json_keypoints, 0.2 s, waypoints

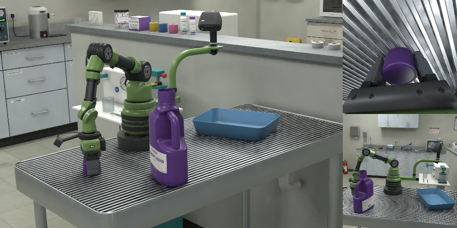R 130 -300 18, 0 1 -100, -91 41 0, 57. Camera 1646 -1213 649, -75 62 -25, 64 76 -3
{"arm": {"points": [129.8, -300.8, 138.2, 165.0, -315.8, 18.1, 94.8, -284.3, 18.3]}}

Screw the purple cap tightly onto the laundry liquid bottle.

{"arm": {"points": [132.6, -298.5, 156.2, 163.5, -310.6, 36.2, 101.7, -284.8, 36.3]}}
